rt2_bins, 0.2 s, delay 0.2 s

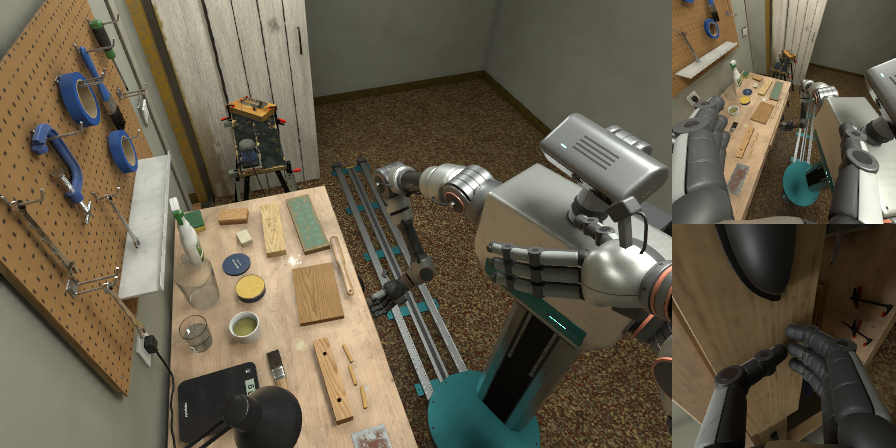R 242 -434 33, 88 -19 -44, -43 9 -90, 0, tips 0 -5 140, 23 10 145, 0 12 147, -23 12 147. L 347 59 879, -15 -89 -43, -99 15 3, 126, tips 0 76 145, 23 -74 147, 0 -74 147, -23 -74 147. Base. Camera 786 222 1318, -38 -59 -71, -81 58 -4

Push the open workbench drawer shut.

0 139 124 128 128 127 128 190 128 124 129 128 128 129 128 128 128 128 128 128 128 128 128 128 128 128 0 128 128 128 128 128 128 128 128 128 128 128 128 128 128 128
